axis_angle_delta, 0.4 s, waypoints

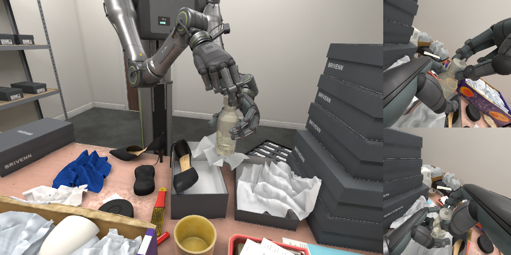R 776 -170 307, 23 27 -93, 92 -38 12, 32, tips 17 32 147, 28 81 149, 7 82 148, -12 51 67, -26 50 61. L 778 -186 224, 0 -91 -42, -100 1 -2, 74, tips 17 -10 148, 28 -101 149, 8 -103 149, -12 -48 76, -25 -46 68. Camera 1150 -556 449, -75 52 -41, 55 83 4

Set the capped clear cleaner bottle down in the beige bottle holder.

right position: 0.1 -0.3 0.0; rotation: 0.95 -0.10 0.31 0.1; gripper: 1.7; thumb: 0.5 3.9 -1.6; index: -0.2 -2.1 -0.7; middle: -0.1 -1.9 -0.8; ring: 0.0 0.0 0.0; little: 0.0 0.0 0.0
left position: 0.1 2.9 0.5; rotation: -0.72 0.55 -0.42 0.2; gripper: 8.6; thumb: 0.0 0.6 0.0; index: 0.0 -0.6 0.0; middle: 0.0 -0.5 0.0; ring: 0.0 0.0 0.4; little: 0.1 0.0 0.2
